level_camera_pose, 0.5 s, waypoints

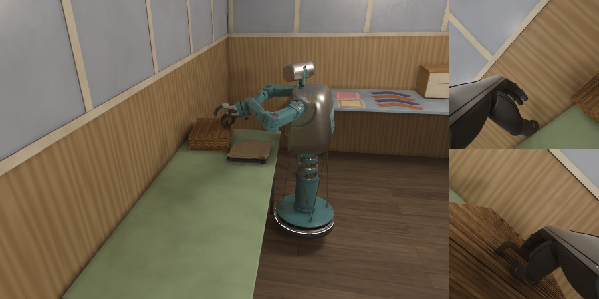R -21 910 2358, -49 87 6, -87 -49 11, 28, tips 16 28 122, 21 71 126, 4 72 125. L -53 738 2044, -57 82 7, 81 57 -11, 48, tips 15 -16 124, 21 -78 125, 4 -78 125. Base. Camera 1040, -1 43 90, 100 3 0
R495727840451587506413451511028t500500500i500500500m500500500 L487684761443582507581557489048t500500500i500500500m500500500 B500500500

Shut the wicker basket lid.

R495729839452588506413452511056t499472503m500500501 L487685761443582507581557489048
